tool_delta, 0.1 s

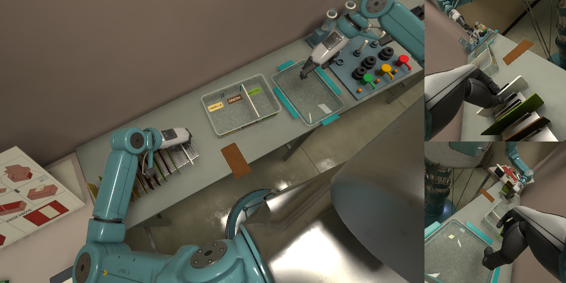R 284 645 447, 0 100 0, -88 0 -47, 36, tips 15 12 112, 15 82 113, 6 44 74. L -135 742 243, 3 100 2, -85 3 -53, 1, tips 15 -38 125, 21 -53 126, 4 -54 125. Base. Camera 786, -5 94 33, 100 5 0

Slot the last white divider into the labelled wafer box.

R500500500500500500501t500500500i500500501m500500500 L500501497500500500499t502485494i499507497m500502499 B500500500
